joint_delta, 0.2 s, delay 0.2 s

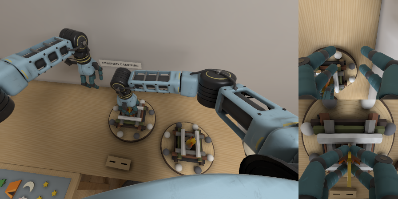R joints 66 8 -89 74 -113 82 -5, 462 17 871, 1 -2 -100, -30 -95 2, 0, tips 19 -5 131, 19 10 131, -19 8 130, -19 -7 131. L joints 83 21 -94 55 -92 81 15, 600 160 956, 0 0 -100, 94 -34 0, 40, tips 19 28 131, 19 -28 131, -19 -28 131, -19 28 131. Torso joints 776. Base. Camera 124 -13 1463, 54 -11 -84, -19 -98 0

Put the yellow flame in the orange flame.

R500502498501501499489500t500512494i500481491m500483491r500516491 L500501500502500500501499t500500500i500500500m500500500r500500500
